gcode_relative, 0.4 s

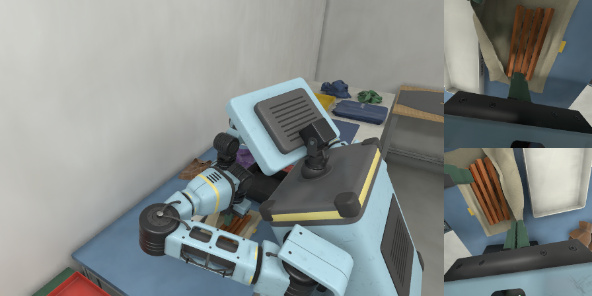R 450 -53 106, 0 2 -100, 100 0 0, 2. L 376 53 76, 19 1 -98, -98 0 -19, 0. Base. Camera -28 707 821, 47 -72 -50, -84 -54 -1

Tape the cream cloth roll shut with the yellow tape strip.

T1 G91 G1 X-0.1 Y0.1 Z0.8 A0.0 B0.0 C0.0 S2.8
T2 G91 G1 X-33.7 Y-25.6 Z-26.1 A0.3 B-6.1 C0.0 S0.3
